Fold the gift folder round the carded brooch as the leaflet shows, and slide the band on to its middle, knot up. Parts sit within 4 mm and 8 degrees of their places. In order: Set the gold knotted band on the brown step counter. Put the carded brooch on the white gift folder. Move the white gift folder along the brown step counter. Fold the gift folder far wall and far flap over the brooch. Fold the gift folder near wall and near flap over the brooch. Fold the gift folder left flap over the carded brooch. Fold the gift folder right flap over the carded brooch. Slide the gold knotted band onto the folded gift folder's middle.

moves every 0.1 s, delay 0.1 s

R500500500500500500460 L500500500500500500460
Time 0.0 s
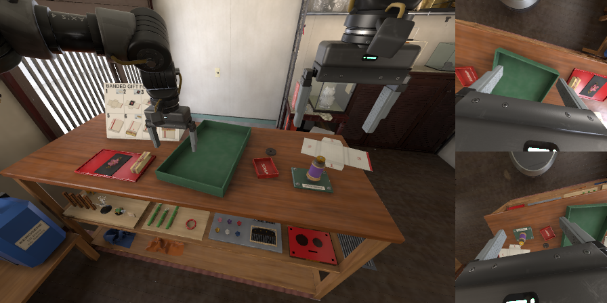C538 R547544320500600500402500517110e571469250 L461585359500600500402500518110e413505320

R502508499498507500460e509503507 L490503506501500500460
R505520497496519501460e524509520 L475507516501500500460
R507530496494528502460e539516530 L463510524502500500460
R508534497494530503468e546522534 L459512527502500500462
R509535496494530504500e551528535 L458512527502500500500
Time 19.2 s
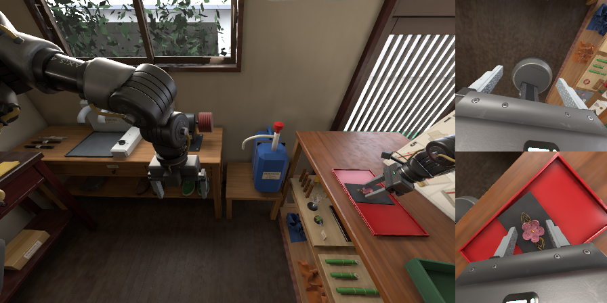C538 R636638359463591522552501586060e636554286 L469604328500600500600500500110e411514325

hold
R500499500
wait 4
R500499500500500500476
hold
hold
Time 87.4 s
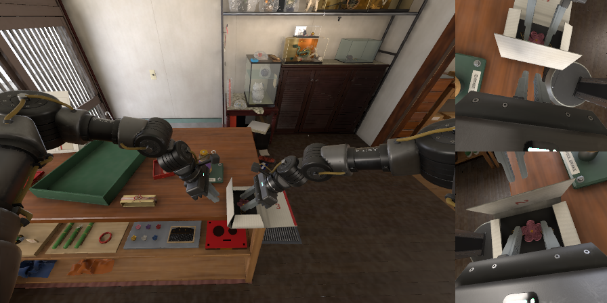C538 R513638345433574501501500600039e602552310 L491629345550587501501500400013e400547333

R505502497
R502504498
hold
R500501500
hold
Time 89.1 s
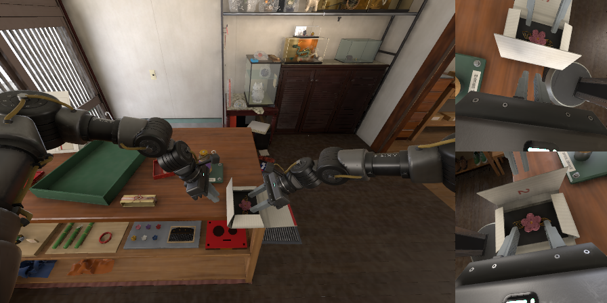C538 R522636345426568500500500600051e612554306 L491629345550587501501500400013e399547333

R504508501
R502509500 L506498499
R502511499 L518494498499500500500
R503509500 L528492498
L532494499
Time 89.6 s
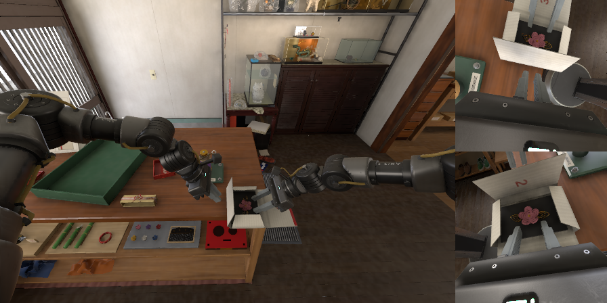C538 R524639345423564500499500600040e615559304 L494628345550587501501500400013e402546334

L528500501
L524505502
L519510502500500499500
L516513501500500497500
R501509499 L513515501500500493500e499518502
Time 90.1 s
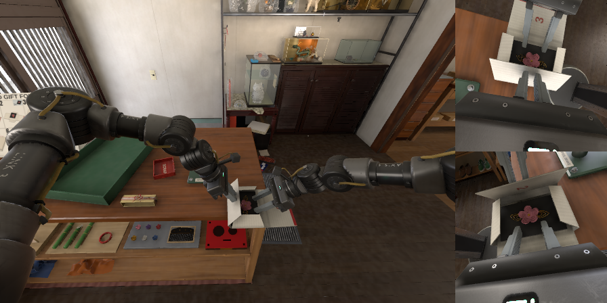C538 R525639345422563500499500600040e615560304 L507628345550587500501499400013e415547338

L510516501500500489500e489526499
L507516501500500485500e479531496
L503515501500500483500
L500511501501500484500
L497506501500500488500
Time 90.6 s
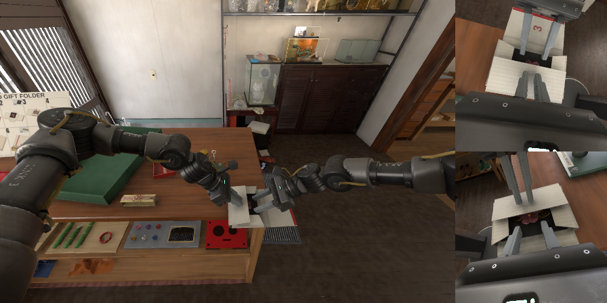C538 R525639345422563500499500600040e615560304 L512635345566575500501499400013e409560337

L493503501500500492500
L490503501500500495500
L490503501500500496500
hold
hold
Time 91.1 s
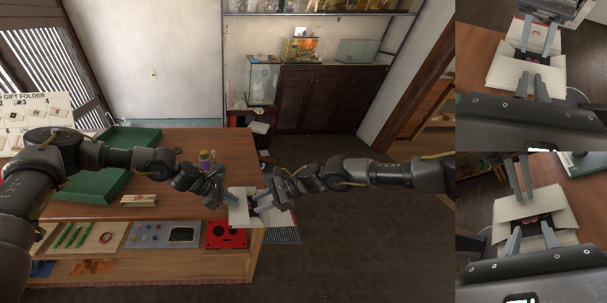C538 R525639345422563500499500600040e615560305 L509636345577564501501500400013e398568333

hold
R513493501500500493473
R527479501500500488500e508468493 L499503501
R541476504500500487500 L498503500
R553488504500500487500
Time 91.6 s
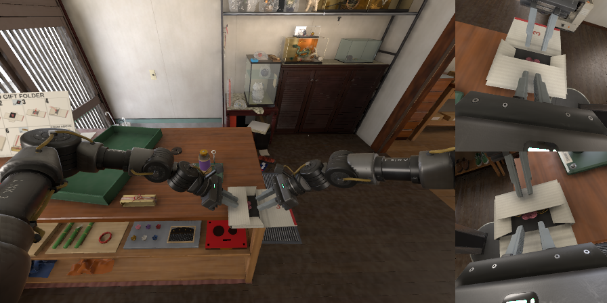C538 R529636345427568500499500600022e616554303 L508636345577564501501500400013e397568332

R560501506500500487500e514484488
R559510507500500487500e513495490
R552517505500500487500e508501494
R543519503500500487500e504501497
R525513502500500491500
